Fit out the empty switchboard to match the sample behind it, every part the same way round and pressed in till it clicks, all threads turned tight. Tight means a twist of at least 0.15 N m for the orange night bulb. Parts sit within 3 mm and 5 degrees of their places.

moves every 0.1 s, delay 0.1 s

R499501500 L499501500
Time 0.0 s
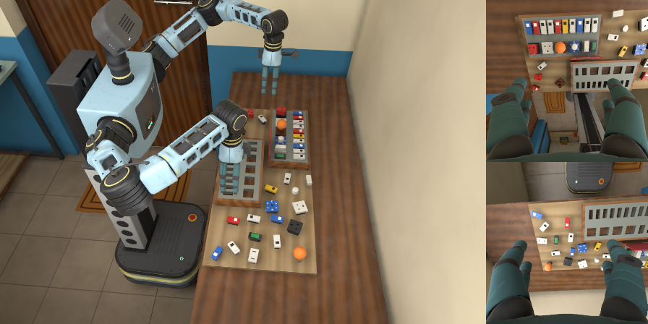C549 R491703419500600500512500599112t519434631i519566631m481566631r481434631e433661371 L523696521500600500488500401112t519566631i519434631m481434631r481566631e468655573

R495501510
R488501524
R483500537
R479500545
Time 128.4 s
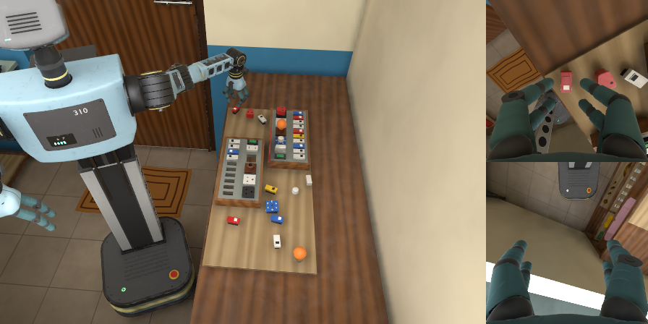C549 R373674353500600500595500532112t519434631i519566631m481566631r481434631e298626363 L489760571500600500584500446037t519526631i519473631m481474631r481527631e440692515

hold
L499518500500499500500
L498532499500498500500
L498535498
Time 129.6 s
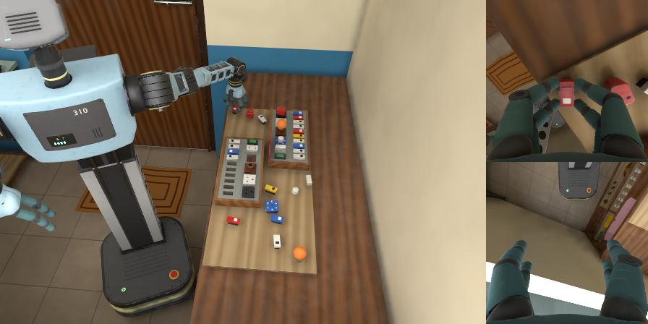C549 R373674353500600500595500532112t519434631i519566631m481566631r481434631e298626363 L489771571500600500585500448019t519517631i519482631m481483631r481518631e445693513

Lt500470482i500543468m500543468r500457468
Li500543468r500457468
Li500544467m500543467
L500498499
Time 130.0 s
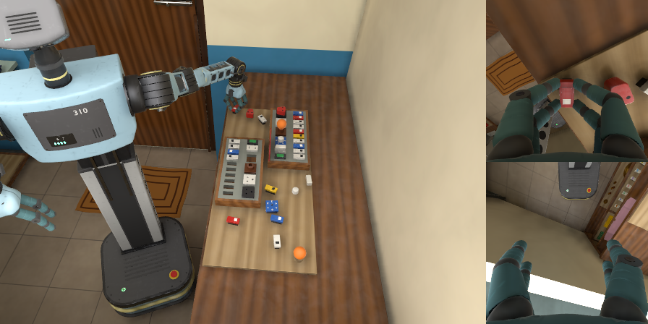C549 R373674353500600500595500532112t519434631i519566631m481566631r481434631e298626363 L489771571500600500585500448015t519515629i519484631m481484630r481515630e444693513

L499486496500502500500
L499472489500504500500e474502501
L498462472500510501500e459506499
L497460452500515502500e452508495
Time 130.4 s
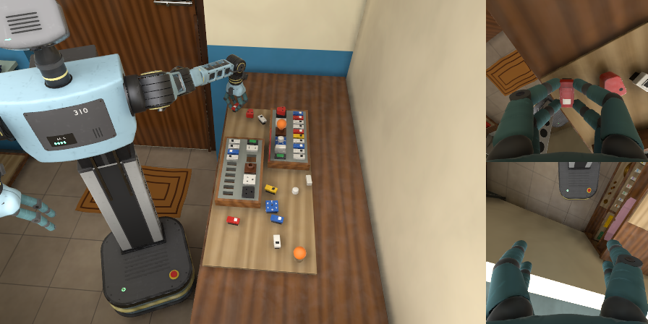C549 R373674353500600500595500532112t519434631i519566631m481566631r481434631e298626363 L489764568500600500583500444015t519515629i519484631m481484630r481515630e438694513

L496468435500521503500e451510491
L496480423499525504500e457511487
L496491417499527504500e464512485
L497497415499528504500e471511485
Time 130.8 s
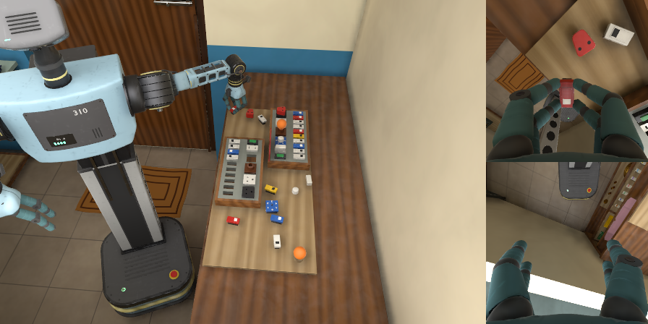C549 R373674353500600500595500532112t519434631i519566631m481566631r481434631e298626363 L488756550497600502570504429015t519515629i519484631m481484630r481515630e426696511

L499499414499529504500e479510487
L502500414499530504500e488509489
L505501414500531504500e497509491
L506501414500531504500e504509493
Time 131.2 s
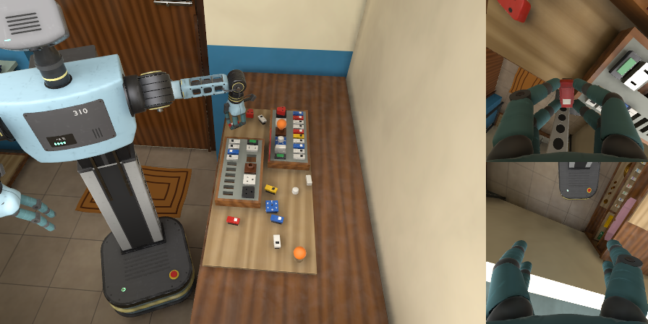C549 R373674353500600500595500532112t519434631i519566631m481566631r481434631e298626363 L489755523494600505544507411015t519515629i519484631m481484630r481515630e418700506

L504502414501529504500e508509494
L501502415501528503500e511510494
L494503415501526503500e511511493
L489505419501524502500
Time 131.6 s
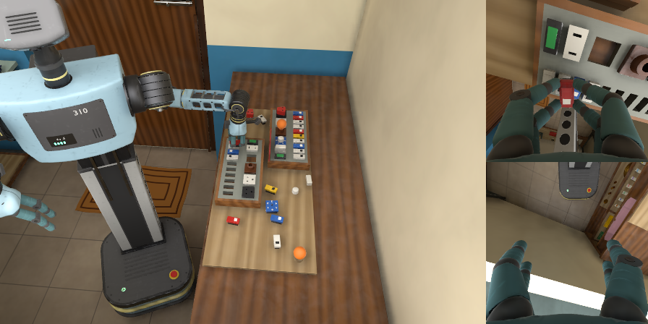C549 R373674353500600500595500532112t519434631i519566631m481566631r481434631e298626363 L491755497492599509514510401015t519515629i519484631m481484630r481515630e419702504

L487508432501520502500e512506497
L488511449500515502500e512500503
L491509469e509498505
hold
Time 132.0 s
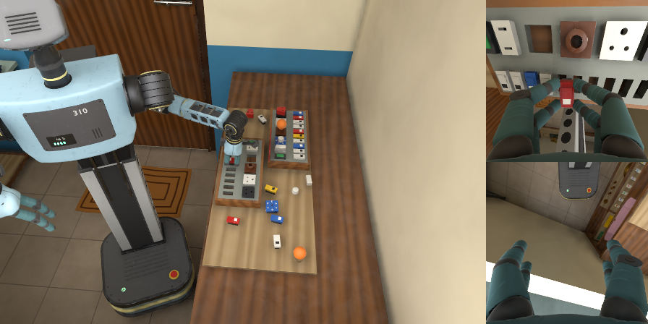C549 R373674353500600500595500532112t519434631i519566631m481566631r481434631e298626363 L487757476493599513493512401015t519515629i519484631m481484630r481515630e423705503

L498503494499502500500
L499502498
hold
hold
L500505501
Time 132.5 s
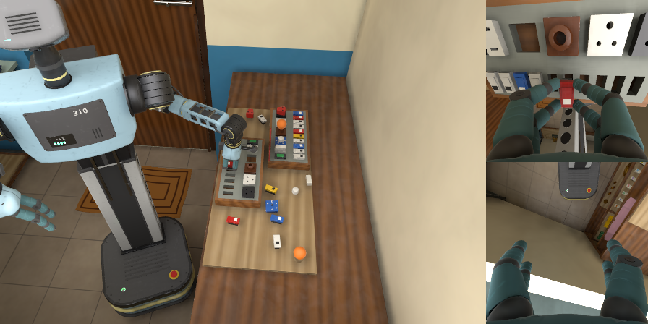C549 R373674353500600500595500532112t519434631i519566631m481566631r481434631e298626363 L487758474493599512490511401015t519515629i519484631m481484630r481515630e424704504

L500508501
L500509501
L500508500
L501506498
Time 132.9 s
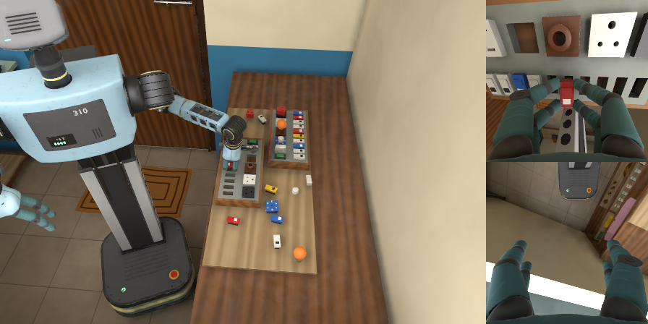C549 R373674353500600500595500532112t519434631i519566631m481566631r481434631e298626363 L487760474493599512490511401015t519515629i519484631m481484630r481515630e424704504

L502504497499500500500
L501503498496500499500
L500503500494500497500
L499504502491500496500t500473484i500544466m500543466
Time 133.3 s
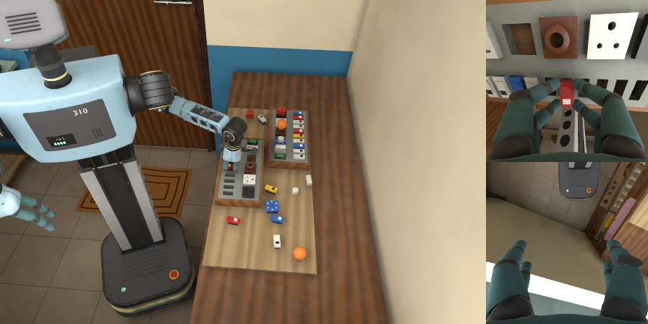C549 R373674353500600500595500532112t519434631i519566631m481566631r481434631e298626363 L487761473493599510490509401015t519515629i519484631m481484630r481515630e423704504

L498504502491500495500
L498505502493500496500
L499505501
L499504501
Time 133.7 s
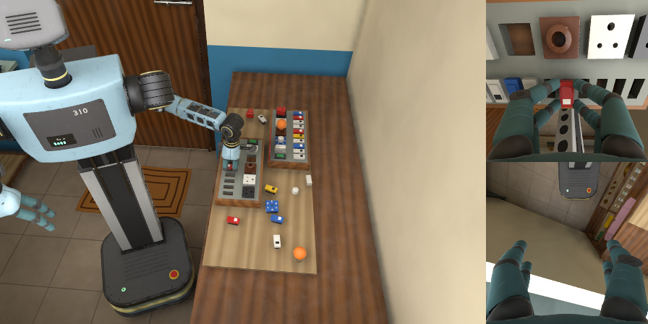C549 R373674353500600500595500532112t519434631i519566631m481566631r481434631e298626363 L487762474498600502491502400015t519515629i519484631m481484630r481515630e418703504

hold
hold
hold
Lt500485494i500526487m500526487r500475488
Lt500499500i500499500m500499500r500499500
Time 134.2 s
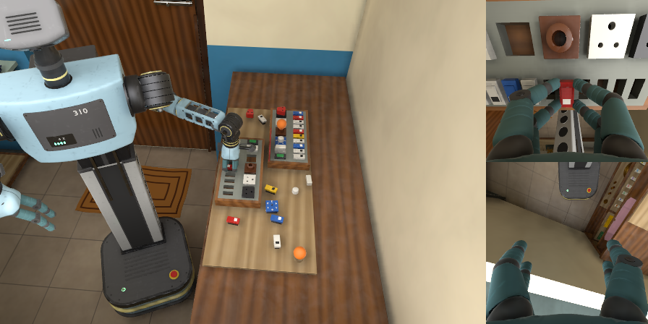C549 R373674353500600500595500532112t519434631i519566631m481566631r481434631e298626363 L487763474498600501491501400015t519515629i519484631m481484630r481515630e418703504

Lt500502500i500498500m500498500r500502500
Lt500504500i500496500m500496500r500504500
Lt500508500i500494500m500493500r500508500
Lt500509501i500493500m500492500r500508500
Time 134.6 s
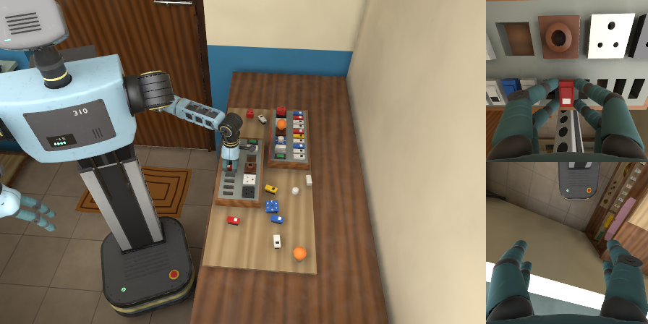C549 R373674353500600500595500532112t519434631i519566631m481566631r481434631e298626363 L487763474498600501491501400021t519517630i519480631m481481631r481518631e418703504

Lt500506501i500495500m500495500r500506500
hold
L499497500
L499490501499500499500
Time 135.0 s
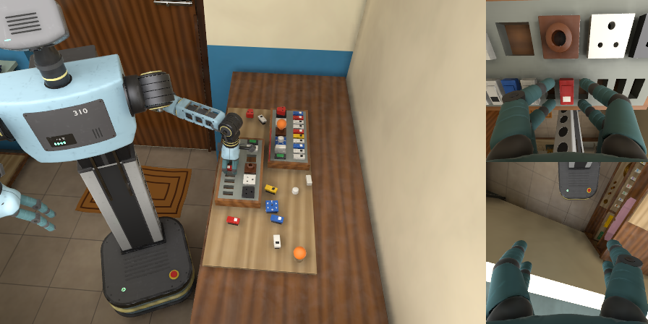C549 R373674353500600500595500532112t519434631i519566631m481566631r481434631e298626363 L487763474498600501491501400035t519526631i519474631m481475631r481526631e418702504

L499487501499500498500t500489500i500512500m500512500r500489500
L499490501
L499496501t500488500i500512500m500512500r500489500
Lt500497499i500506498m500506498r500495498
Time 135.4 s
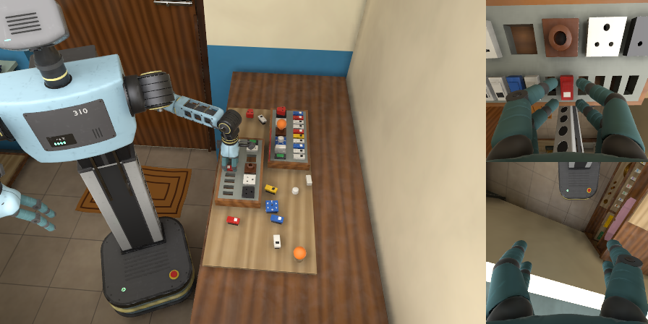C549 R373674353500600500595500532112t519434631i519566631m481566631r481434631e298626363 L486759474500600500491500400017t519516631i519483631m481484631r481517631e416701504

L500502500t500486494i500521490m500521490r500479491
L500503500t500497499i500505498m500505498r500495499
Lt500487494i500519490m500519490r500481491
L500503500t500503503i500494504m500494504r500504504
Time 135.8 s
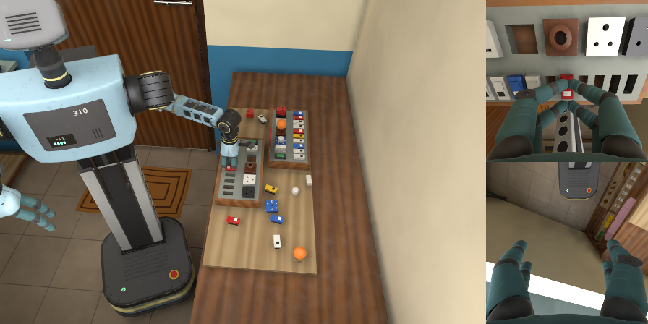C549 R373674353500600500595500532112t519434631i519566631m481566631r481434631e298626363 L486759474500600500491500400000t519508629i519494627m481494628r481508628e416701504

L500506500t500503501i500497502m500497502r500502501
L500513500t500503503i500494504m500494504r500504503e498505495
L500517500t500497499i500504499m500505498r500495498
L500516500t500502501i500498501m500498501r500502501
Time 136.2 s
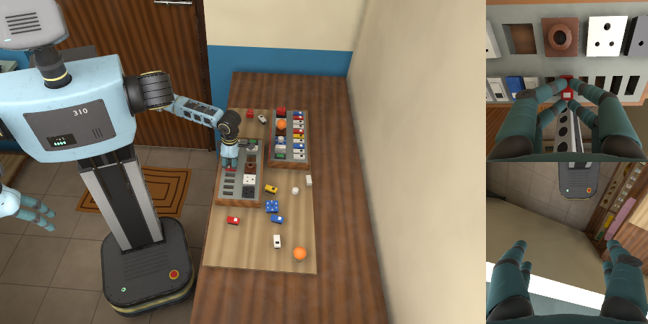C549 R373674353500600500595500532112t519434631i519566631m481566631r481434631e298626363 L486762474500600500491500400003t519510630i519491630m481491630r481509630e416702503

L500515500t500501501i500497502m500498501
Li500496502m500496502r500504502
L500514501t500501501m500495503r500504503
Li500495503m500494503r500505503
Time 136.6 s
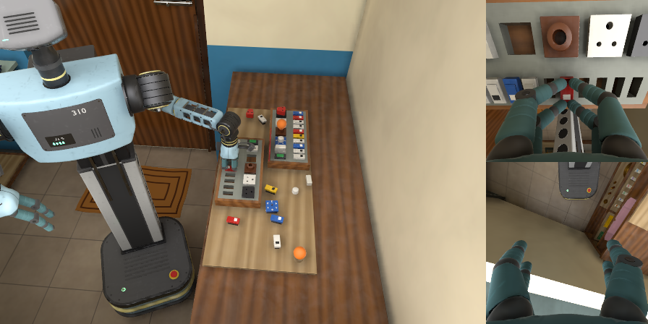C549 R373674353500600500595500532112t519434631i519566631m481566631r481434631e298626363 L486762474501600500491501400002t519510631i519492629m481492629r481508629e416702503

Li500494503
Lt500502501m500493504r500506504
Li500493504m500492504r500507504
L500508501t500508501i500487504m500486504r500513504
L500496501t500509501i500486504m500485504r500515504
L505488496499496501500t500516500i500476503m500475503r500524503
L515483488500490500500i500472502m500471502r500522502
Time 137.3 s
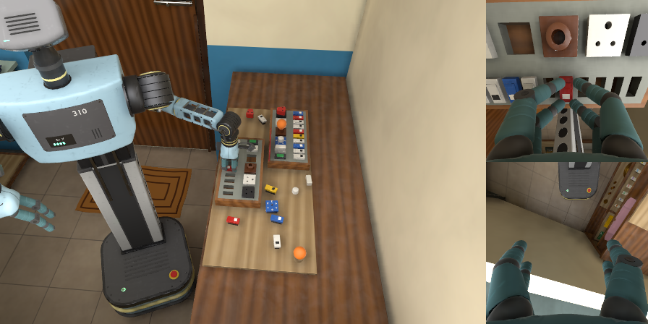C549 R373674353500600500595500532112t519434631i519566631m481566631r481434631e298626363 L486761474500600500491500400015t519517632i519486631m481485631r481516632e416702503

L527482474500482500500t500507499i500488499m500489499r500508499
L538487459500474500500i500500498m500501498r500500498e556520490
L544492447500467500500i500506499m500507499r500496499e572515491
L546496438500463500500i500505499e581506492
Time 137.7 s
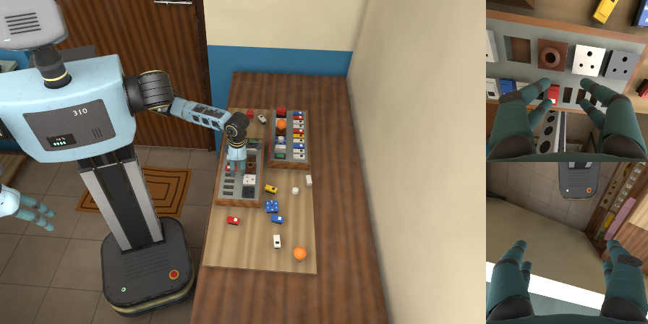C549 R373674353500600500595500532112t519434631i519566631m481566631r481434631e298626363 L497756463500600500516500401040t519527631i519471631m481471631r481528631e431708501

L541498433500460500500e582500487
L534499429500457499500e580495481
L528499426500454499500i500501500e576492475
L524500424500451499500e572490467
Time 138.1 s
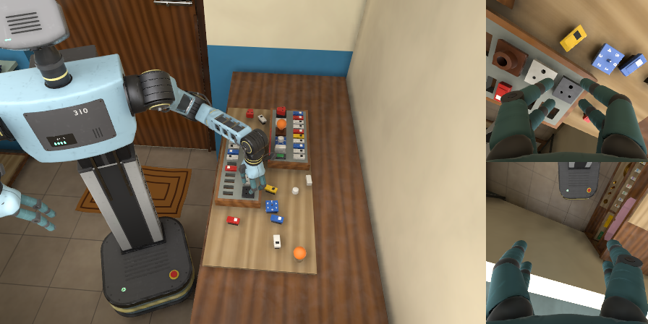C549 R373674353500600500595500532112t519434631i519566631m481566631r481434631e298626363 L508756445499600501552501415037t519527631i519473631m481474631r481526632e451708499

L524500424499449499500e566490458
L526500425499449499500e555494448
L530502427499450499500e548494441
L533504428499452499500e539496434
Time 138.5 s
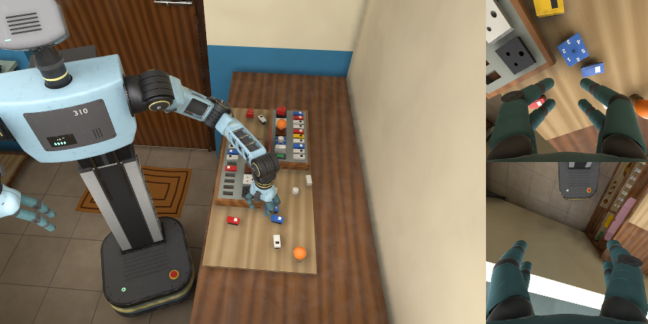C549 R373674353500600500595500532112t519434631i519566631m481566631r481434631e298626363 L518756418500600501592501460037t519527631i519474631m481474631r481526632e477705482

L532508437499458499500
L525512451499468499500
L516513468499479499500
L508510482
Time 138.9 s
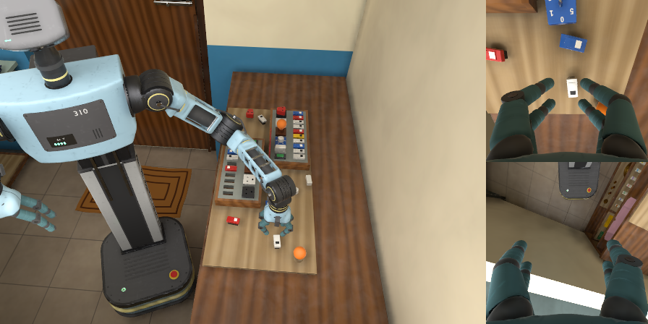C549 R374674353500600500595500532112t519434631i519566631m481566631r481434631e298626363 L526758402499600502600501495037t519527631i519474631m481474631r481526632e484705467

L502506492498495499500
hold
hold
hold
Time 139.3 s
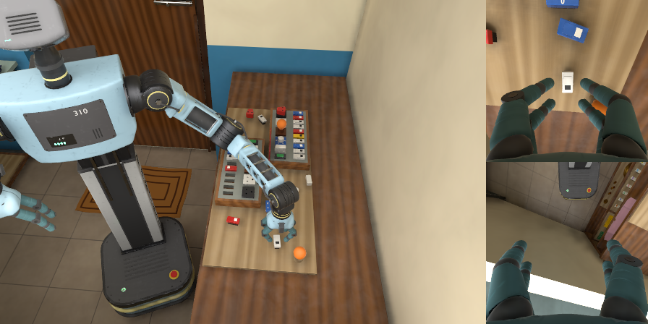C549 R373674353500600500595500532112t519434631i519566631m481566631r481434631e298626363 L528760399500600500600500502037t519527631i519474631m481474631r481526632e484705462

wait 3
L499501501
hold
hold
L500517501
L500531501
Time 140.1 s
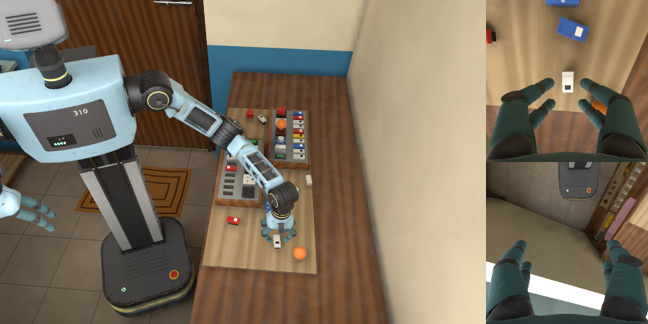C549 R373674353500600500595500532112t519434631i519566631m481566631r481434631e298626363 L528761399500600500600500502037t519527631i519474631m481474631r481526632e484706462

L500534501
L500526501500499500500
L500515501
L500508501t500495500i500506500m500507499r500493499
